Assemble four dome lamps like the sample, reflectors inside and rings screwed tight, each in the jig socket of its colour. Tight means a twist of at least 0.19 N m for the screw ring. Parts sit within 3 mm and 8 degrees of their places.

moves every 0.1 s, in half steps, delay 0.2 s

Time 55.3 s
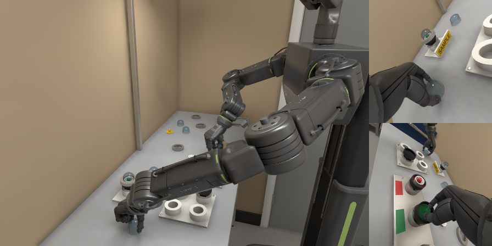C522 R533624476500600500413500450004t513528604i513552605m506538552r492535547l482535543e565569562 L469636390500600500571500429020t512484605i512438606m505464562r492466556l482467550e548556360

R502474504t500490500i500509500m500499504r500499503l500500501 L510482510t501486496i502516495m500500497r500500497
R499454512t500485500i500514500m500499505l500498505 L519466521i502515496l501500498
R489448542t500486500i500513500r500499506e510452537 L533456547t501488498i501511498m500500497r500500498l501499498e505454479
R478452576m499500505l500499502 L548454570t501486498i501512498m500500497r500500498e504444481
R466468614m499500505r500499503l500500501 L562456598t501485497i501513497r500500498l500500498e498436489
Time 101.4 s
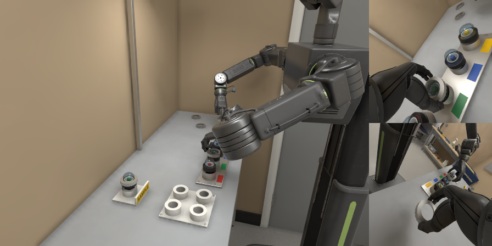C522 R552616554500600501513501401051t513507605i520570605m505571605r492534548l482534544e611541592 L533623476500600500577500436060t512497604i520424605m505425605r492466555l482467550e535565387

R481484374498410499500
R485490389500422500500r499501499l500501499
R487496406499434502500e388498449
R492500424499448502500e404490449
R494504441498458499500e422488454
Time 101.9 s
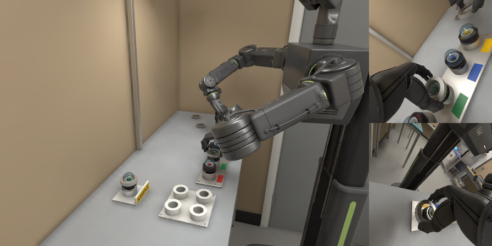C522 R548614530500600501567501426051t513507605i520570605m505571605r492535547l482534543e587541586 L533623476500600500577500436060t512497604i520424605m505425605r492466555l482467550e535566388

R495504459500472500500
R496504475500482500500
R500500487
R502500494
hold
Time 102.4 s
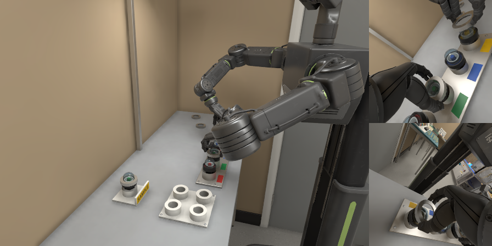C522 R546615520500600501584500446051t513507605i520570605m505571605r491535547l482535542e571539577 L533623476500600500577500436060t512497604i520424605m505425605r492466555l482467550e535566388

hold
hold
R501510498 L503498500500506500500t500494500i500506500m500506500
R503522500 L503498500500518500500t500489500i500512500m500511500
R503530500 L498498499500558500500t500488500i500512500m500512500e489450477
R503530500 L497498498501598498500t500498500i500501500m500500499
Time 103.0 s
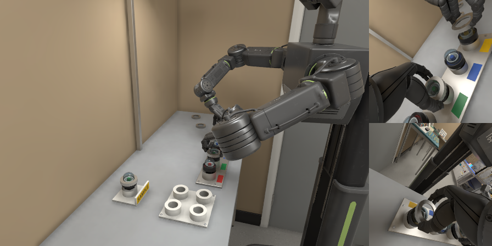C522 R546616519500600500584500446051t513507605i520570605m505571605r491535547l482535542e571540577 L533623476500600500575500434054t513495605i520427605m505427605r492466555l482467550e535565387

R503526500 L496496499501614498500t500492500i499502500m500502499r500500499
R501520498 L494494501501610498500t500485499i499505500m500504499r500500497l501500498e467376525
R501514498 L495494504501600498500t500484499i499508500m500507499
Re497504498 L498494503503586500500t499484499i499509500m500508499e471374580
R502506501 L498496503502572501500r500500498l501500498
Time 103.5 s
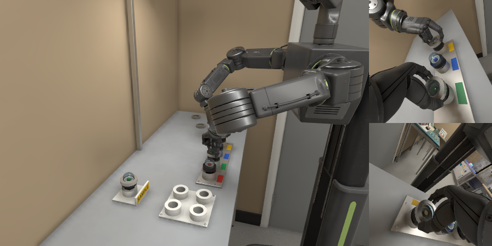C522 R546622519500600500584500446051t513507605i520570605m505571605r491535547l482535542e570543576 L533623476500600499515499401051t514493605i520429605m505429605r492466553l482467549e531549385

L505496504503566502500t499484498r500500498
R501502498 L513498502503568500500r500500498l500500498
R502502497500530500500 L513500500501588498500e504582501
R502500497500572500500 L507502498500612497500i500506499m501506499r499500498l500500498e501574533
R503500500499606502500 L502502497501632498500
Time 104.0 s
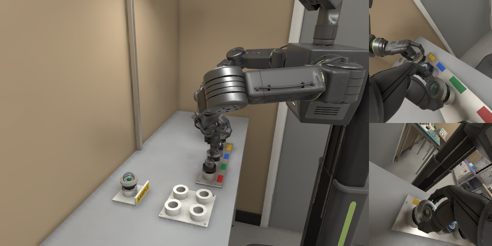C522 R546623519500600500584500446051t513507605i520570605m505571605r491535547l482535542e569544576 L533623477499600499460499408050t513494604i520430606m505431605r492466550l483467546e528539393

R503500500499620502500e583496549 L500506497502640497500e494542595
R502500497499626502500 L500506497502610497500i499508500r500499498l500499499
R502498494500626500500 L500504497500564497500
R500500493500624500500
R500500493497618500500e572510524
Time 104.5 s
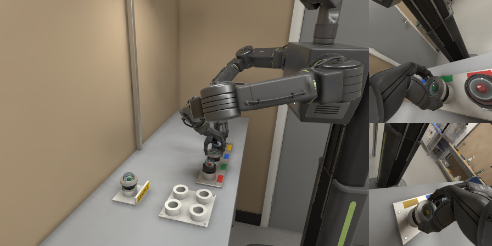C522 R546623519500600501520501402051t512507605i520570605m505571605r491535547l482535542e583543584 L533623476500600501404500473051t513493604i521429605m505429605r492466548l482467544e527551406

R499498494497612500500e573530519
R495496496496612502500e569550511
R493498500499614502500i500494500r500501500
R497504500500620503500
R502506501499612504500
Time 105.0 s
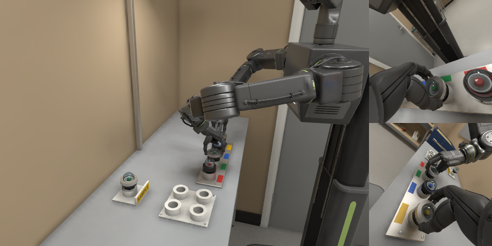C522 R546623519502600501438502421051t512507605i520569605m505570605r491535547l482535542e599546589 L533623476501600500402501479051t513492604i521429606m505429605r492465547l482466544e527551409

R503504500498578506500
R501504498498540506500 L501504498
R501504498
Rt503517499m499492499
hold
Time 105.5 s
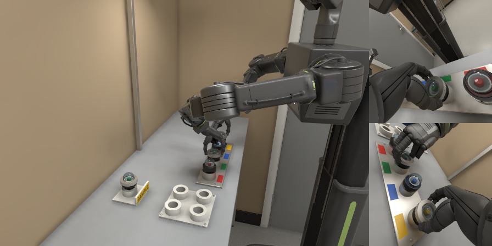C522 R546623519500600500405500470051t512507605i521570605m506571605r491536547l482535542e603554589 L533623476501600500402501478051t512492604i521429606m505429605r492465547l482466544e527551409

R501502498501500498500t502511499i499496500m500495499 L502502497t501490500i499506500m500505500r500499500
R503498500501498498500t500503500i500499500m500499500 L502500497500498500500t500498500i500501500m500501500r500499500
R500496500501484498500t499499500i500501500m501501500 L502498497500484500500t500501500i500499500m500499500r500501500
R498494499501442498500t499499500i500501500m500501500 L502496497499444502500t500501500i500498500m500498500r500501500e502492454
R495492496501404498500t499498500i500502500m500502500 L502496497499404502500t500502500i500498500m500498500
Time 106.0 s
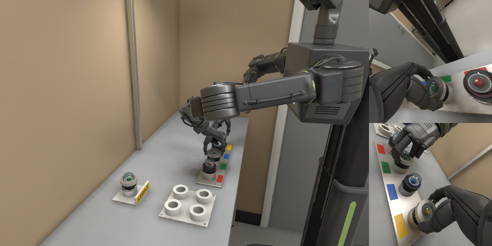C522 R546623519500600500405500469052t513506605i520571605m505571605r491536547l482535542e602554589 L533623476501600500403501478052t512493604i521428606m505428605r492465548l482466544e527551409

R496490495498386499500t499498500i500502500m500503500e473444503 L504494498500386500500t500502500i500497500m500498500e506472418
R498490493496386502500t500497500i500502500e451444496 L508494499503384500500t500503500m500497500
R496492495496398502500t500499500i500503500m500502500r500500501l500500501e446458492 L507492500503398500500m500498500r500500501l500500501
R498494496498420503500e456482489 L506494502503420500500r500500503
R501496496497440500500 L500496503503440500500t501500500i499500500r500501503l500501504
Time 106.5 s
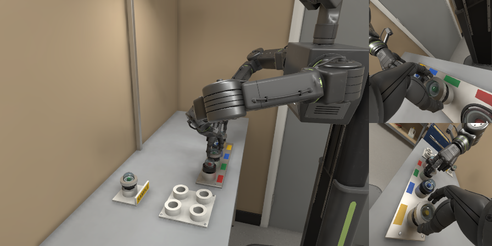C522 R546622519501600501448502415059t512503605i520574605m505575605r491536547l482535542e600546590 L534623476499600499440499420059t512497604i521425606m505425605r492466548l482466544e528547396

R505498496497452500500r500499501 L499498502503452500500r500500505e494432528
R505498496498454499500l500499501 L497498500502454501500r500500504e494418548
R505500496500456500500 L497498498500456500500
R504500498500456500500 L500498500500458497500l500500501e501498496
R503500500502436501500t499502500 L503498500500438497500r500500501l500500501
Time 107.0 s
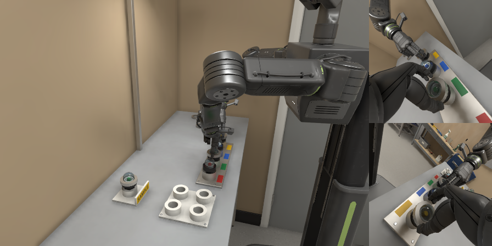C522 R546622519500600500489500401061t513502605i520576605m505575605r491535549l481534544e593544588 L533622477499600500481500402060t513497604i520425606m505424605r492466553l482467548e527532397

R502500501502402501500e429506468 L495496494500404500500l500500501e528652401
R502502501500372500500t500501500r500500501 L488498489500370503500l501500501e539666424
R502502501500358500500r500499502l501500501e391500439 L496502489501354506500e535648479
R502502501501384498500 L504504495504380505500r500500501e525610513
R502500501501430498500 L507502498504428505500l500500501
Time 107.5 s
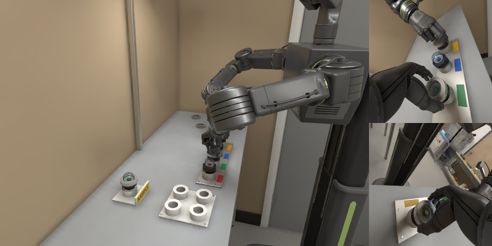C522 R546622519499600500553500415060t512503605i520576605m505575605r491535549l481534544e582545583 L532622476502600498543498410060t513497604i520425606m505424605r492466555l482467549e530548386

R502500501r500500502l500500501 L506502499502470504500
Rl500499502
Rl501498503
Rm500499500r500500504l500499504 Lt500498500i500499500
R500500500502504501500t500506500i499494500m500494500l500500503 L501500498500504500500t500493500i500505500m500506500
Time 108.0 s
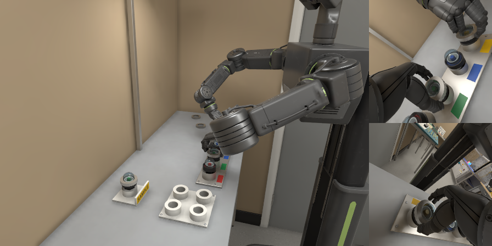C522 R546623519500600500583500444060t512503605i520576605m505575605r492534552l482533546e571545576 L533623476500600501577501436060t513497604i520425606m505424605r492466555l482467550e534563388

R500498500500510500500t500511500i499488500m500488500 L503498500500510500500t500487500i500511500m500512500
R503498500500542500500t500511500i500488500m500488500 L501498498498542499500t500487500m500512500
R503500500500586500500t500501500i500501500m500499500e557498537 L498498496498584499500t500498500i500499499m500500499e489434474
R503500500500612500500t501508500i499500500m500499499r500500499l501500499 L495498496498612499500t500491500i499500500m500501499r500500499l500500499
R501498498500616500500t502514499i499497499m500496498r500500497l501500498 L495496496501616498500t500485499i499504500m500504499r500500497l500500498e470370517
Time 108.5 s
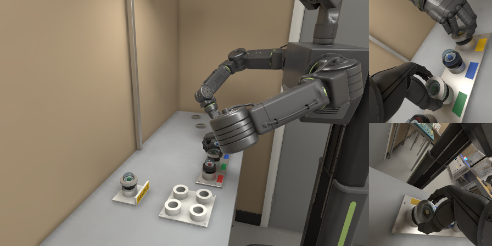C522 R546623519500600500574500433052t512506605i521570606m505570606r492534556l482533550e572545577 L533623476500600500567500425051t513493605i520429606m505430606r492466555l482467550e533561387

R500498497500610500500t503517499i499493500m500493499 L497492500504610498500t500484499i499508500m500508499l501500498
R501496496499588502500i500493500m500492499l501500498 L498492503504586498500i500509500m500509499l501500498
R504496495497564500500t502517499i499492500r500500498l501500498 L493492502503558502500r500500498l501499498e484394585
R504498495497546500500r500500498 L496494502502540504500t501484498r500500498e497484518
R504498495499540502500t501517498i499493499r500500498l500500498 L504496501502536501500r500500498l500500498
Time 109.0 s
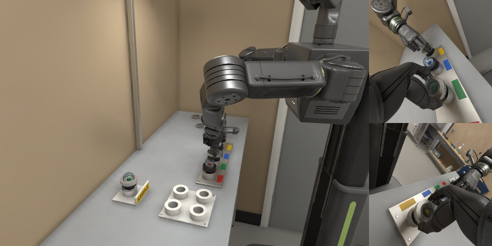C522 R546623519500600501505501400051t513507605i520570606m506570605r492534553l483533548e588544586 L533623476501600500493500400051t513492605i520428606m505429605r492466553l483467548e527534394

R502498494502538501500r500500498l500500498 L513498500501536498500
R502498494500536500500 L516498502501538498500t499483498m501506499r500500498l500500498
R504498495500536500500i499494500r500500498l500501498 L515498504501536498500
R504498495499536502500 L515498504501538498500
R500498497499556502500e528514506 L509500502501556498500i499505500r500499498l500499499
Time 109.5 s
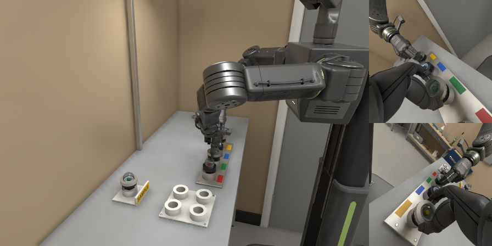C522 R546623519501600501475501403051t512506604i520569605m506569605r492534550l483533545e594543588 L534623477500600499466499406051t513493605i520429606m505430605r492466550l482467545e527537394

R494496498500580500500t504518499r500501498l500501499e542536507 L504502498500580500500
R493496500500602500500e549554504 L498504496501602498500
R500504503500620500500 L496506495501620498500
R504508505499622504500 L496508495501620498500r499499499l500499499e495530591
R505506504498588506500m499493499r499501499 L498506496501586498500e496514572
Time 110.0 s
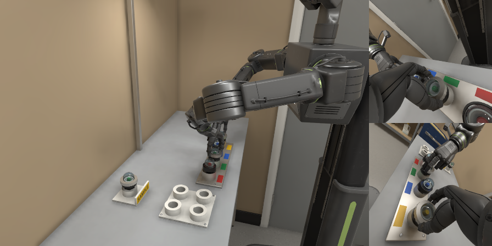C522 R545623519502600501429503429051t513506604i520569606m506569605r492535547l482535543e601547590 L534623476500600499423499436051t513493604i520429606m505430605r492465548l482466544e528547397

R503504500498546506500
R501504498500516503500
R502504497
hold
Rt501516498r500501500
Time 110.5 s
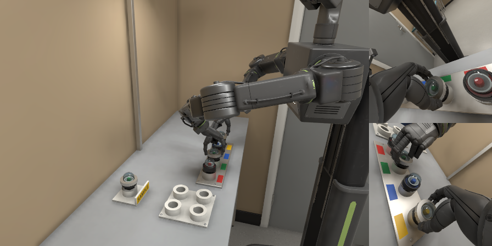C522 R546623519500600499404500471051t513507605i520571606m505570605r491536547l482535543e603554589 L533623476501600501402501478051t512492604i520429606m505429605r491464547l482465543e527551409

Rt501511499i500495499m500494499 Lt501488499i499505499m500505499
R501500498503498500500t500503500i500498500m500498500r500500499 L502498497499498502500t500497500i500501500m500502500
R501498498503486500500t500499500i500501500m500501500r500499500 L502496497499486502500t500501500i500499500m500499500
R500496497501446498500t500499500i500502500m500501500 L502494497499448502500t500501500i500499500m500499500
R497494498501406498500t500498500i500502500m500502500 L502494497500408500500t500502500i500498500m500498500e505488426
R496492495500386500500t500498500i500502500m500503500e476448505 L504494498500388500500t500502500i500497500m500497500
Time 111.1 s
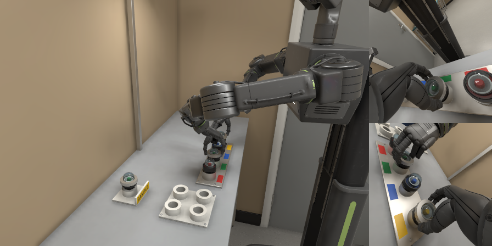C522 R546623519500600500406500466054t513505604i520572605m504571605r491535547l482535543e603554589 L533623476500600500404500474053t512494604i520427606m505428605r491464547l482465543e527551408

R496490495499386502500t500497500i500502500m500503500e454448498 L507494498501386498500t500503500m500497500
R496492495498394503500t500498500r500500501l500500501e448462494 L507494500503394500500t500502500i500500501
R498494496499412502500 L503494502503410500500i500501500r500500501l500500501
R502496497497426500500 L500494503503426500500t501500500i500501500r500503503l501503503
R505498496497436500500 L496498502502438501500t501500500i500499499r500501505l500501503
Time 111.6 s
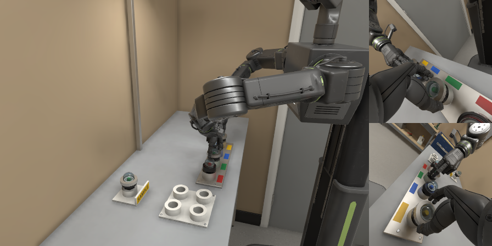C522 R545622519500600501458501409060t513502604i520575605m504575605r491535548l482535543e599545589 L534623476500600499451499413059t511497604i520425606m505425605r491464547l482465543e528544394

R507500498498440499500 L497498500500444500500r500501503l501502503e497446525
R504500498500436500500 L502498501501440498500r500501502
R502500501500416500500t500501500e441508476 L500496497501418498500r500501502l501501502
R500500500500390500500r500500501l500500501 L490496493502390501500r500500502
R500500500500370500500m501500500r500498503l500499503e400498451 L488500489502366504500
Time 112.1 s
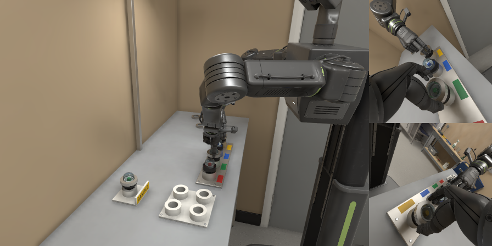C522 R546623519500600500507500400061t513502604i520575605m504575605r491535548l482535544e591546587 L534622477501600499496499400061t512498604i520424605m505424605r492467552l482467547e527533395

R502504501500364500500r500499505 L499506492502360504500r500500501l500500501e532632501
R502502501501400498500l500500503 L505504496504394505500r500500502l500500501
R502500501503446500500r500500503l501499503 Ll500500501
R503500502503482500500 L504500501500480503500l500500501
Rr500500502l501499502 Ll500500501
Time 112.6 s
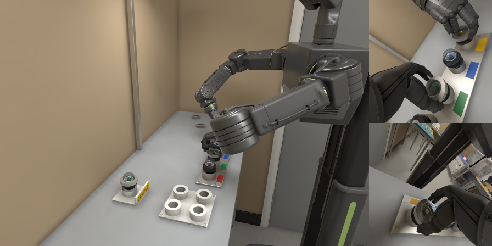C522 R546623519500600499580499440060t513503604i520575605m505575605r491534553l481534547e573546578 L533623476501600501574500432060t512497604i520424605m505424605r492467554l482468549e534561387

hold
Rt500503500i500498500m500498500l500500501 Lt500497500i500503500m500502500
R501498498500506500500t500509500i500492500m500492500r500500501 L504500498500506500500t500491500i500509500m500508500
R501498498500516500500t500513500i500488500m500488500 L504500498500516500500t500487500i500513500m500512500
R502498497500554500500t499503500i500492500m500488500 L501500498500554500500t500499500i500509500m500512500e491456481
